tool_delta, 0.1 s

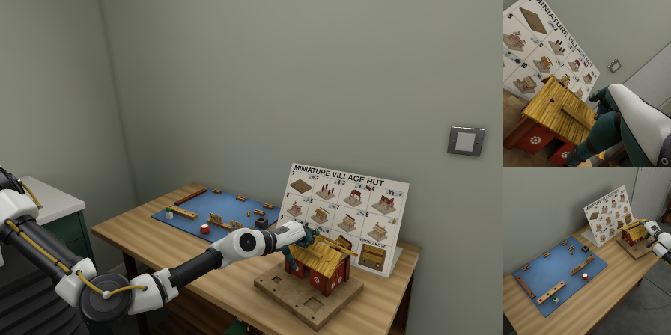R 129 520 765, 60 77 21, 62 -61 49, 71, tips 15 -12 123, 15 103 125, 6 44 74, -10 40 66, -21 39 59. Base. Camera 665, -2 33 94, 100 5 0

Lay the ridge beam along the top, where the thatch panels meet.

R504503494501499498498t500503501i500497501m500500500r500500499l500500500 B500500500
